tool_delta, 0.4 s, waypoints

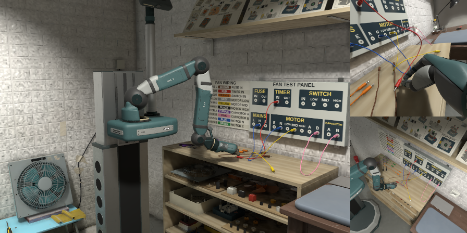R 315 420 1615, 51 55 66, 81 -3 -59, 0, tips 16 38 124, 17 53 126, 6 44 70. Base. Camera 457, 0 14 99, 100 1 0

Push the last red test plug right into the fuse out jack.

R504503504504476477514t499488500i498514501m500500505 B500500500
